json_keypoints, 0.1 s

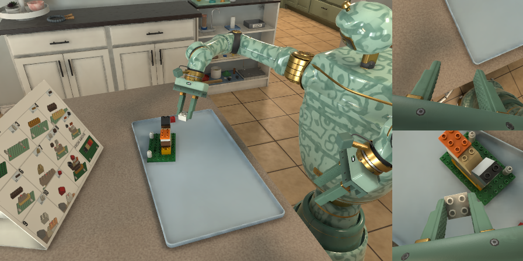R 499 -345 118, 42 27 -87, 54 -84 0, 31. L 427 195 187, 40 -41 -82, -71 -71 0, 50. Base. Camera 923 513 707, -40 -72 -57, -88 48 0
{"right": {"points": [448.1, -376.7, 222.1, 485.3, -323.0, 118.2, 512.5, -366.0, 118.2]}, "left": {"points": [378.4, 243.9, 285.7, 401.9, 170.5, 187.3, 451.5, 219.9, 187.2]}, "base": [0.0, 0.0, 0.000]}

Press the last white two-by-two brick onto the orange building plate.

{"right": {"points": [479.1, -374.3, 244.6, 517.6, -327.1, 140.7, 530.8, -342.1, 140.7]}, "left": {"points": [378.9, 244.0, 285.1, 402.1, 170.6, 186.7, 451.8, 220.0, 186.5]}, "base": [-0.1, 0.1, 0.000]}
